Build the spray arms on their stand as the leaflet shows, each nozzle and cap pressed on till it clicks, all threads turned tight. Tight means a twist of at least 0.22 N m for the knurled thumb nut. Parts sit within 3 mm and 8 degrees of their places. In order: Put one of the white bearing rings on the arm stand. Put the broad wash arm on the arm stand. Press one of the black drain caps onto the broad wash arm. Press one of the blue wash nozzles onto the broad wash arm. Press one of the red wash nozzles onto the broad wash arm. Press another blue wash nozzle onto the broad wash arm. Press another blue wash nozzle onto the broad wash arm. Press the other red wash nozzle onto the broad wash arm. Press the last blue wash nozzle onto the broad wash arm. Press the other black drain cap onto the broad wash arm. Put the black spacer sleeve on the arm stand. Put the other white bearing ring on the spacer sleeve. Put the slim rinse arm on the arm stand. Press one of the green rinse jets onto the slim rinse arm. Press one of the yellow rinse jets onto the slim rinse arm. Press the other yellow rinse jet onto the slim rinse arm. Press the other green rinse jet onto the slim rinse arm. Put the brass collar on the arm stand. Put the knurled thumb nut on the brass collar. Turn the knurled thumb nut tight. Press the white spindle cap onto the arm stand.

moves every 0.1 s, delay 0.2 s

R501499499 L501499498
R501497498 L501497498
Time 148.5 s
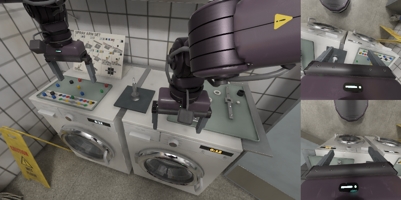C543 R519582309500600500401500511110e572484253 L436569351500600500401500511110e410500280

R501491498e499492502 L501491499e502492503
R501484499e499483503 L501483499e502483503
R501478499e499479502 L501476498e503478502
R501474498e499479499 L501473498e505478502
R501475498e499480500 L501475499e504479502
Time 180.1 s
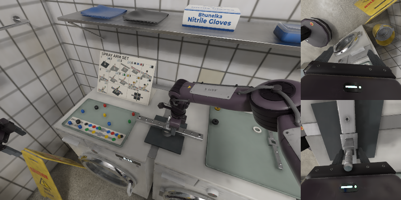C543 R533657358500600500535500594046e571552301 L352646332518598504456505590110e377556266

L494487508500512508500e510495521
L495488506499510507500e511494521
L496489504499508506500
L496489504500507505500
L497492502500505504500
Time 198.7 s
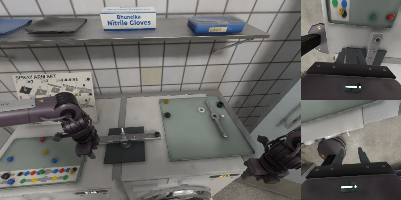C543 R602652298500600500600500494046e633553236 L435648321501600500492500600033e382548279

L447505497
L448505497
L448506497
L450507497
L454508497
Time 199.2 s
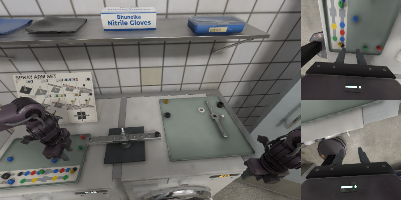C543 R602652298500600500600500494046e633553236 L405651320501600499492501600033e374553260

L469509498
L484510498
L495506499
L500501499
hold
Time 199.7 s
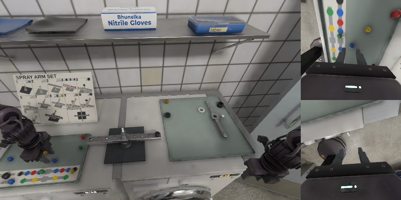C543 R602652298500600500600500494046e633553236 L385657320501600499492501600033e373555253

hold
hold
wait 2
L502498499
hold
hold
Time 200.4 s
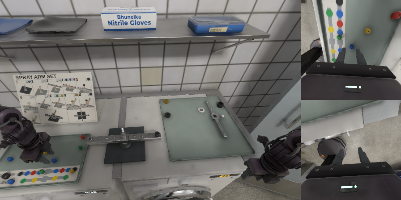C543 R602652298500600500600500494046e633553236 L384657320500600500492501600033e372555253

hold
L502508500
L502517501
L501519501
L501517500
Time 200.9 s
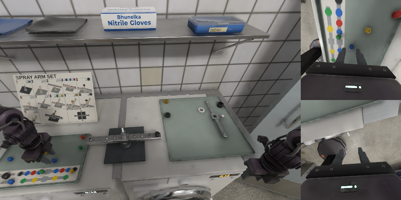C543 R602652298500600500600500494046e633553236 L385659320500600499492501600033e373555255

L501512499
L501507498
hold
L501500499
L501499499501501500467
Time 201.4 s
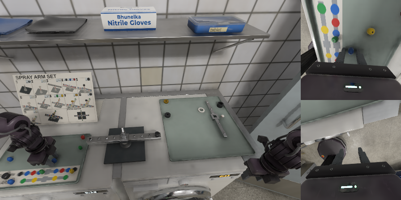C543 R602652298500600500600500494046e633553236 L385667320500600499492501600033e374555259

hold
hold
hold
hold
hold
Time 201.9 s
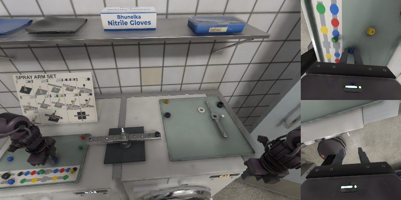C543 R602652298500600500600500494046e633553236 L385667320501600500493500600018e374555259

L501498499
L504491499
L509484499
L524482499
L540483500
L550484501
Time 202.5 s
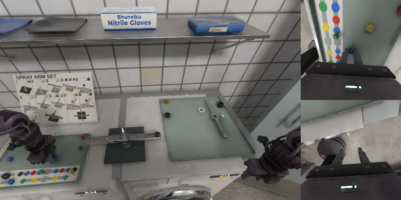C543 R602652298500600500600500494046e633553236 L388662321501600500493500600017e373555257

L553486501
L554488501499499500500
L555489501
L555489500500500500500
L555489500
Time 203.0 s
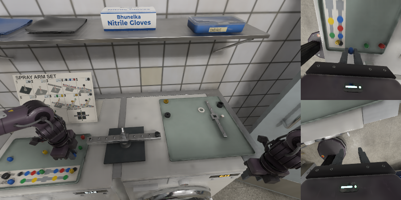C543 R602652298500600500600500494046e633553236 L415655322500600500492500600017e376554265

L554489501
L555489502e528495540
Re499497508 L555489504e532493540
L554489506e536496539
L554489508e540497537
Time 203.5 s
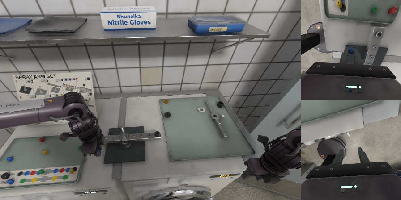C543 R602651298500600500600500494046e633553236 L445648323500600500493500600017e386551285

L553490510e540497533
L552489514e544491530
L551489518e549487527
L548489523e550484522
L546490526e553487518
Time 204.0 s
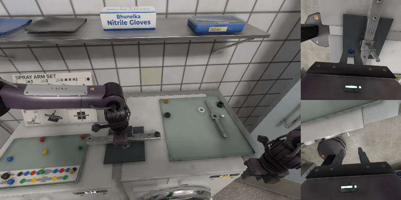C543 R602652298500600500600500494046e632552236 L474643330500600500493500600017e408548304

L544492528e551494514
L539495526e546500510
L526501518
L514506509
L505506502
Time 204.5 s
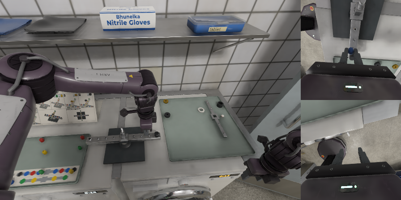C543 R601652298500600500600500494046e632552236 L497639345500600499493501600017e434542313

L501502499
hold
hold
L501501498
L500508498
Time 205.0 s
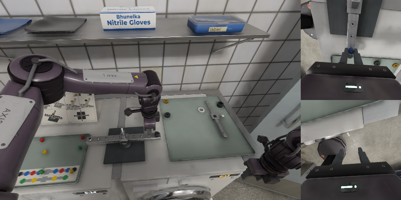C543 R601652298500600500600500494046e632552236 L499641346500600500493500600017e438544314

L500513498
L500512498
L500510499
L501507499
L501504498
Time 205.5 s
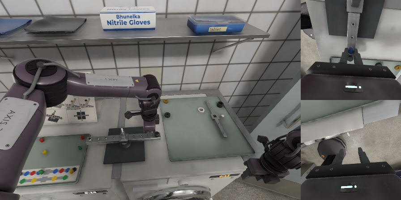C543 R601652298500600500600500494046e632552236 L499646346500600500492500600017e439546314

L501503498
L501504498
L501508498500500503500
L501510498500500506500
L501509499
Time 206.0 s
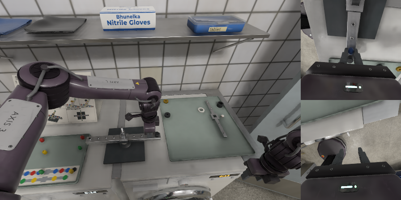C543 R601652298500600500600500494046e632552236 L499649346500600500493500600017e439548314

L501507498
L501506498
hold
hold
L501505498
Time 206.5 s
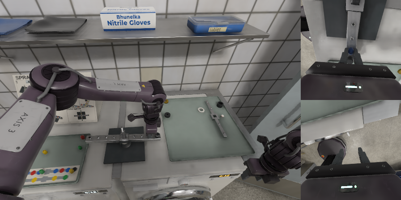C543 R601652298500600500600500494046e632552237 L499651347495600500492500600017e444550315

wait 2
L501506498
L501507498499500500500
hold
L501506498
hold
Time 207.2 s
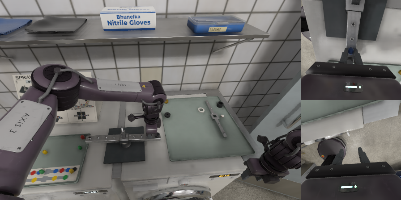C543 R601652298500600500600500494046e632552237 L499652347494600499492500600017e445550315

L501507498
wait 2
L500500498500500496500
L500494498500500493515
L500494498
hold
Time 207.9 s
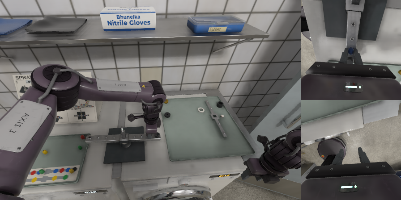C543 R601652298500600500600500494046e632552237 L499652347496600500493500600017e443550315

hold
hold
hold
L500498499
L499490499500503500500
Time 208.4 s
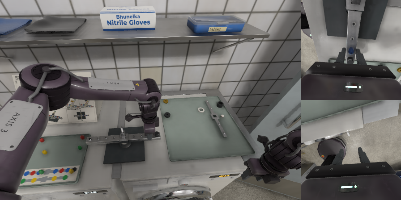C543 R601652298500600500600500494046e632552236 L499650346500600499492501600032e439549314

L496482500501506500500
L486480507500509500500
L474484515500510500500
L464491522500511500500
L458498524500511500500
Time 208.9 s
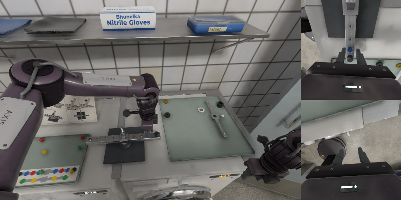C543 R601652298500600500600500494046e632552236 L496644348501600500501500600032e436545313

L455503521500511500500e484497496
L454504516500511500500e485498496
L453504510500511500500e481497494
L450505504500511500500e479499493
L450504499501511500500e472505490
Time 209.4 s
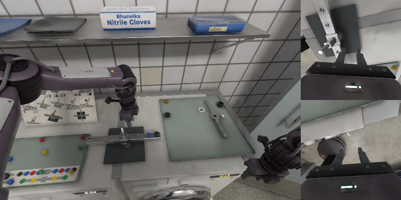C543 R601652297500600500600500494046e632552236 L473643360501600499522501598032e425542310

L450505495501511500500e470508488
L450505492500511501500e472510487
L451504490500511501500e472511485
L452505489500511500500
L451506487500511500500e476509483
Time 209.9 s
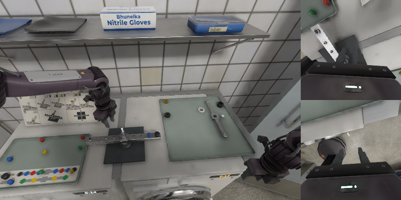C543 R602652298500600500600500494046e632552236 L445646360501600499542500591032e408543303

L452506487500511501500e477509482
L453507487500511501500e483507485
L457510489500511500500e486509487
L464513490500511500500e489511490
L479516493500509500500
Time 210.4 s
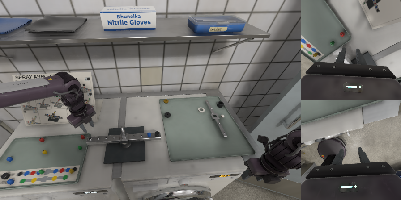C543 R602651298500600500600500494046e633552236 L418649354500600499561500580032e392546292

L493516497500507500500
L500510499500504501500
hold
hold
hold
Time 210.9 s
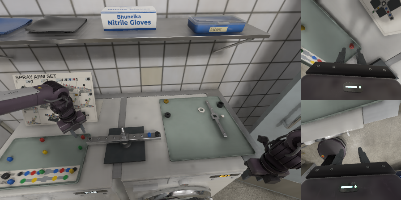C543 R602652298500600500600500494046e633552236 L408657351500600499572501570032e390551289

hold
hold
L501507500501500500500
L502515500502500500500
L501518499
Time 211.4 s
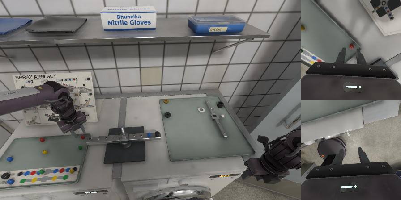C543 R602652298500600500600500494046e633552236 L407657351500600499572501570032e389551289

L501516499
L501511499
L501506499
L500504499500500500468
hold
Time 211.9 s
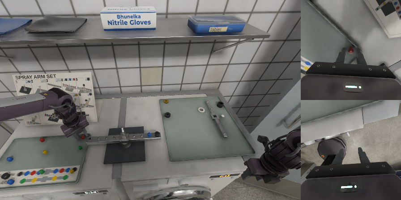C543 R602652298500600500600500494046e633552236 L408665352500600500572500570032e391554290

hold
hold
hold
L498504496
hold
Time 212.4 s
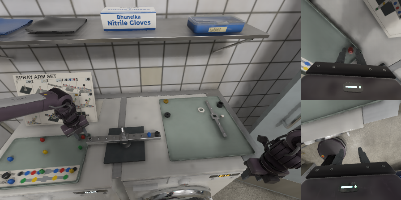C543 R602652298500600500600500494046e632552237 L408665353501600501572498569024e391555291

hold
L497502495499499501500
L498493495499496501500
L500481495499493501500
L514470501500490500500
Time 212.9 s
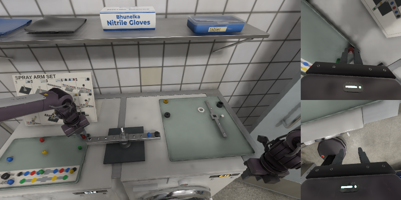C543 R601652298500600500600500494046e632552236 L408665353501600501572498569016e391554291

L529466504500488500500
L540471507499488501500e517489518
L547478509499488501500
L550484510500488500500
L551488508500488500500
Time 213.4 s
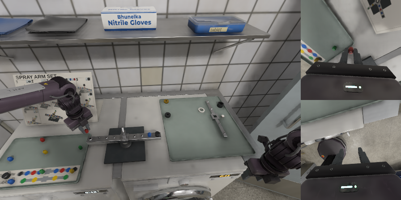C543 R602652298500600500600500494046e633552236 L419652355500600501558499582016e392550292

L550490507500488500500
L551490507500487500500
L552490505500487500500
L553491501500488500500e538496520
L552491496500488500500e538490517
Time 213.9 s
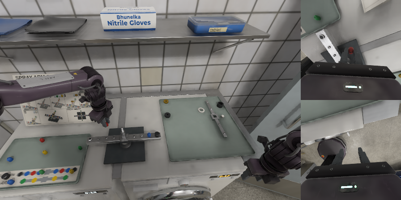C543 R602652298500600500600500494046e632552236 L446645360500600500537500593016e406549303

L551490491500488500500e533493513
L549491482500488499500e529495510
L545492475500488500500e524493507
L540494471501487500500e521491505
L535497471500488500500e520497505
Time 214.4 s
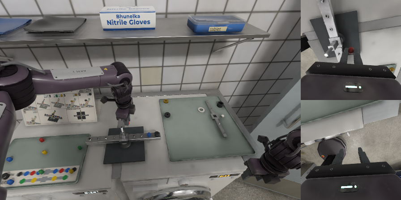C543 R601652297500600500600500494046e632552236 L474640357500600500514500599016e422545310

L524503479500490500500e514503504
L512509489500492500500
L504507495499495499500
hold
L501499498500500500500
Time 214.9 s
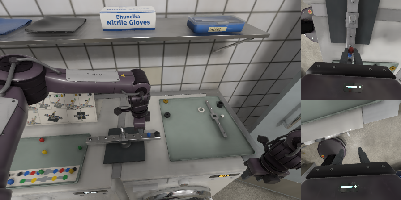C543 R601652298500600500600500494046e632552236 L489640346499600501493499600016e429543312

L501499498
L501501498
L501508499
L502514499
L502514499
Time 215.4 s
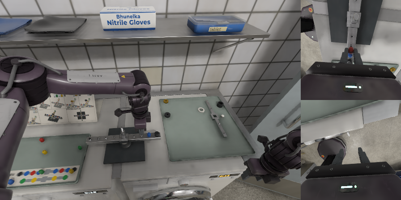C543 R601652298500600500600500494046e632552236 L489641345500600500492500600016e429544312

L501511498
L501507498
L501504498
L501504498
L501504499
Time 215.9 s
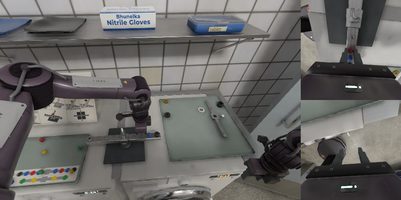C543 R601652298500600500600500494046e632552236 L490647345500600500492500600017e430548313

L501506499500500503500
L502508499500500505500
L502509498500500504500
L502508498
L501507498
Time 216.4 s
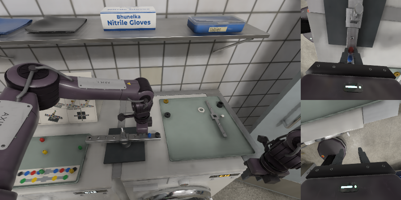C543 R601652298500600500600500494046e632552237 L490649346496600500492500600016e434549314

hold
hold
L501503498500500497500
L500500499500500495515
L501500499500500496500
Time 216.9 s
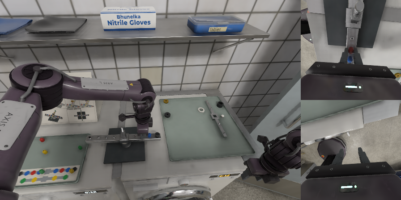C543 R601652298500600500600500494046e632552237 L490650346495600500492499600016e435549314

hold
L501500498
L500497498
L500487498
L497478496
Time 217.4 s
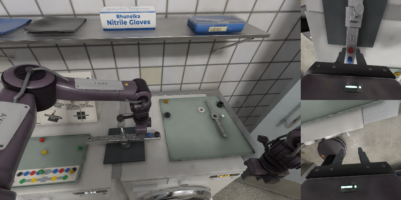C543 R601652298500600500600500494046e632552236 L490650345500600500492500600031e431549313

L487477487
L476481478
L467491470
L462502466e461499484
L460509465e461501481
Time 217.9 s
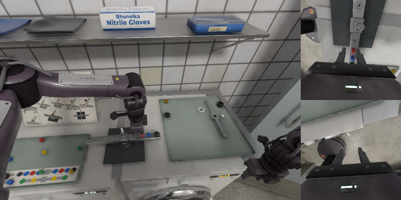C543 R601652297500600500600500494046e632552236 L484641340500600500492500600031e422544310

L461512466
L460513467
L457513469
L455511472
L453510475
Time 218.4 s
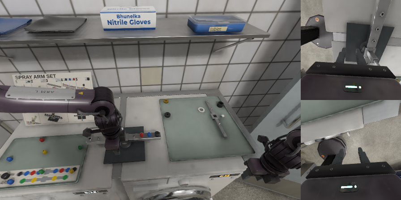C543 R602651298500600500600500494046e632552236 L462645323500600500492500600031e399546298

L451508478
L450506480e471506454
L450505483
L450504486
L448503488
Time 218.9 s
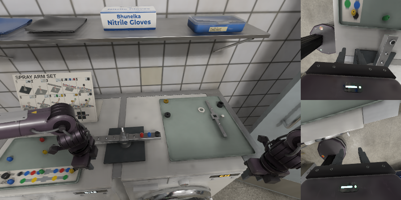C543 R602652298500600500600500494046e633552236 L436650310500600500492500600031e379551274

L447501490
L447501491
L448501492
L447500492
L447500492
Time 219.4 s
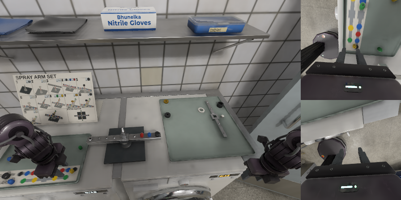C543 R602652298500600500600500494046e633552237 L407652304500600500492500600031e371557245

L448500492
L448500492
L447501492
L447502492
L450503492500501501500
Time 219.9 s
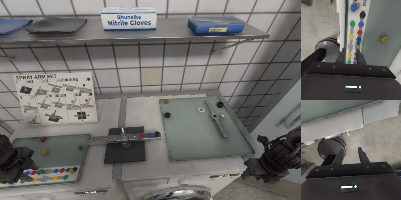C543 R602652298500600500600500494046e633552237 L377653300500600500492500600031e372558230

L455504493
L469507495
L484508497
L495505498
hold
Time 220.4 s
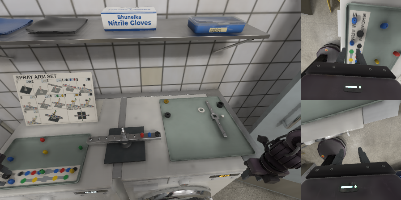C543 R602652298500600500600500494046e633552237 L352655297500600500493500600031e372556231

hold
hold
L500507501
L500514503
L501516501
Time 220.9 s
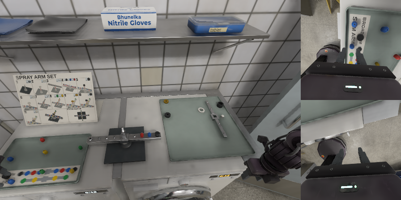C543 R602652298500600500600500494046e633552237 L350657297500600500493500600031e372556232

L502515499
L502511498
L501506498e500503509
hold
hold
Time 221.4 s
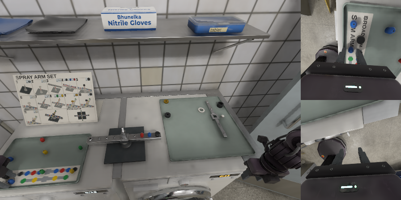C543 R602652298500600500600500494046e633552237 L350665298500600500493500600031e371556237

L501500499500500500468
hold
hold
hold
hold
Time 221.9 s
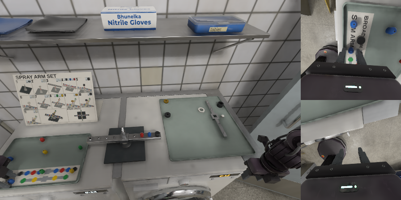C543 R602652298500600500600500494046e633552237 L350665297500600499493501600025e371556237

hold
L502495500
L505488500
L516482499
L532481500
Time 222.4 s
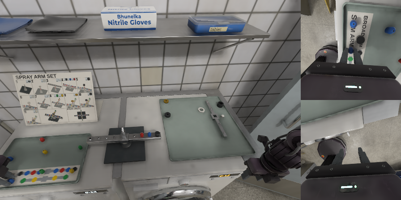C543 R602652298500600500600500494046e633552237 L350664298500600500493500600016e371556236

L544482502
L550483503e501503497
L553485503e500505501
L553487503500499499500
L553488502
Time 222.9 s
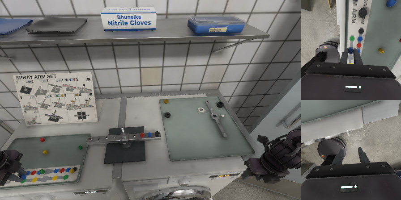C543 R602652298500600500600500494046e633552237 L371655300499600500493500600016e372558230

L553487502
L554488502
L553488502
L553488502
L553488502
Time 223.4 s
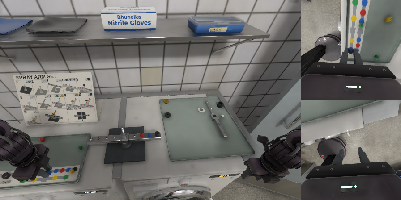C543 R602652298500600500600500494046e633552237 L400648302500600500492500600016e371557236

L553488504
L553488505
L553487507
Re498499507 L552487510e520488557
L551487514e525484557
